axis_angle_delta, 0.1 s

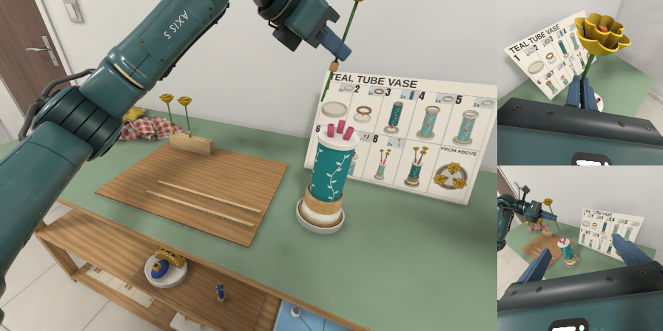R 342 -310 456, 83 48 -29, 51 -86 5, 110. L 566 -22 360, 45 -72 -53, -89 -44 -15, 4. Base. Head 14 34. Camera 115 22 416, 80 20 -56, 25 -97 0

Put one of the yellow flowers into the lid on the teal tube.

right position: 0.0 0.0 0.0
left position: -3.0 -3.0 -0.9; rotation: -0.58 -0.79 -0.18 0.6; gripper: 0.0
base: 0.0 0.0 0.0
